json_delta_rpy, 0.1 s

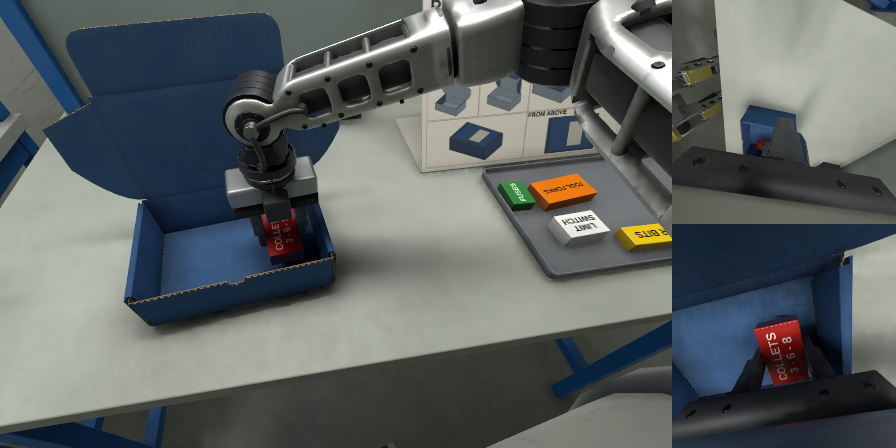R 440 -44 38, 0 0 -100, -5 -100 0, 49. L 477 310 203, -2 -35 -94, 100 -6 0, 0. Base. Head -18 50. Camera 113 -24 436, 61 -20 -77, -31 -95 0

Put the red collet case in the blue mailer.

{"right": {"position": {"x": -0.2, "y": -0.3, "z": -4.3}, "grip": 0.36}}
